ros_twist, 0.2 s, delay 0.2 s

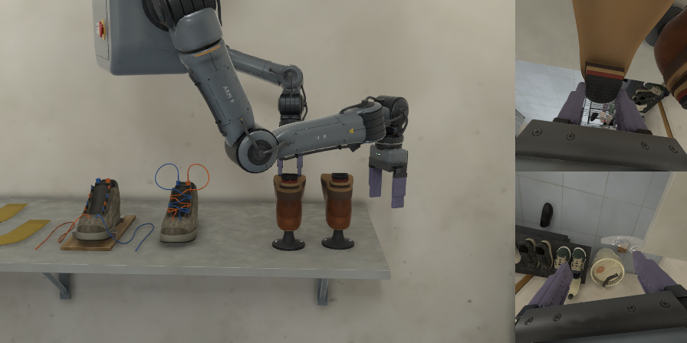R 541 -182 254, 0 0 -100, 0 100 0, 94. L 467 242 231, -17 -39 -90, 92 -40 0, 46. Base. Camera -279 -1551 672, 33 92 -22, 94 -34 0

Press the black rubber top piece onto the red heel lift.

right_twist: {linear: {x: 0.000, y: 0.000, z: 0.000}, angular: {x: 0.00, y: 0.00, z: 0.00}}
right_gripper: {position: 0.094}
left_twist: {linear: {x: 0.004, y: 0.003, z: -0.020}, angular: {x: -0.01, y: 0.03, z: 0.02}}
left_gripper: {position: 0.032}
cmd_vel: {linear: {x: 0.000, y: 0.000}, angular: {z: 0.00}}
